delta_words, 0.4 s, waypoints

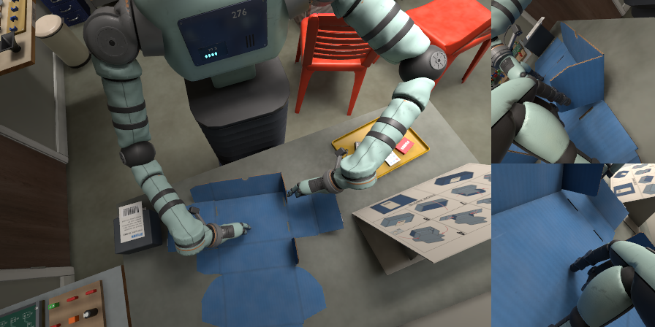R -115 788 78, 0 100 0, 99 0 16, 52, tips 13 -6 103, 17 80 106, 5 37 63. L 101 744 189, -7 100 -1, 98 7 17, 61, tips 13 10 103, 13 -89 104, 5 -37 62. Base. Camera 803, -10 93 37, 99 11 0

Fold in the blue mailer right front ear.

R left 7 up 47 away 4 tipright 1 close 12t500511499i496494498m500500499 L left 15 up 60 near 16 cw 1 tipright 1 open 1t500500500i500500501m500500500 B500500500
